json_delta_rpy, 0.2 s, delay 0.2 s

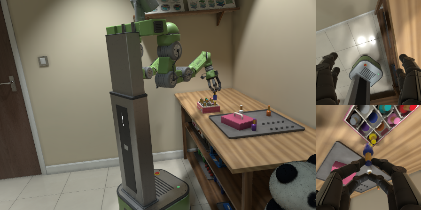R 511 -196 172, 7 -34 -94, 98 21 0, 9, tips 18 -12 147, 18 13 147, -18 6 144, -18 -7 144. L 474 342 147, 0 0 -100, 62 -79 0, 126, tips 18 74 147, 18 -74 147, -18 -74 147, -18 74 147. Base. Camera -867 -1296 581, 58 77 -27, 78 -62 -8

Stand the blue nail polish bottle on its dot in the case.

{"right": {"position": {"x": 1.2, "y": 16.5, "z": -12.2}, "grip": 0.00}, "left": {"position": {"x": 0.2, "y": 0.3, "z": -0.2}}}
